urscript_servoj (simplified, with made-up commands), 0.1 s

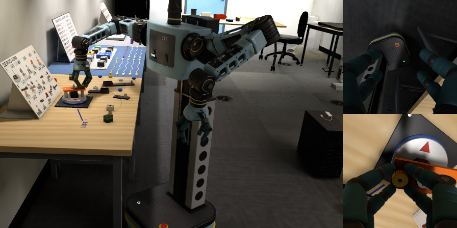R joints 88 102 -102 125 -98 78 -154, 323 -416 98, 0 0 -100, 100 -5 0, 12, tips 19 -14 131, 19 14 131, -19 14 131, -19 -14 131. L joints 30 121 -54 123 115 -62 162, 280 437 136, -6 -17 -98, 94 -34 0, 54, tips 19 35 131, 19 -35 131, -19 -35 131, -19 35 131. Torso joints 701. Base. Camera 1052 1287 674, -58 -73 -37, -80 60 6
right: servoj([1.5402, 1.7861, -1.7867, 2.1855, -1.7092, 1.3649, -2.6836])
right: rq_move(228)
right: set_thumb([0.019, -0.014, 0.131])
right: set_index([0.019, 0.014, 0.131])
right: set_middle([-0.019, 0.014, 0.131])
right: set_ring([-0.019, -0.014, 0.131])
left: servoj([0.5255, 2.1062, -0.9504, 2.1463, 2.0015, -1.0851, 2.8344])
left: rq_move(131)
left: set_thumb([0.019, 0.035, 0.131])
left: set_index([0.019, -0.035, 0.131])
left: set_middle([-0.019, -0.035, 0.131])
left: set_ring([-0.019, 0.035, 0.131])
set_torso([0.701])
set_base([0.000, 0.000, 0.0000])

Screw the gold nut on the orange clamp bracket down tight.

right: servoj([1.5382, 1.7846, -1.7839, 2.1845, -1.7077, 1.3667, -2.7098])
right: set_thumb([0.019, -0.013, 0.131])
right: set_index([0.019, 0.014, 0.132])
right: set_ring([-0.019, -0.013, 0.131])
left: set_index([0.019, -0.035, 0.132])
left: set_middle([-0.019, -0.035, 0.132])
left: set_ring([-0.019, 0.035, 0.132])
set_base([0.000, 0.000, 0.0002])
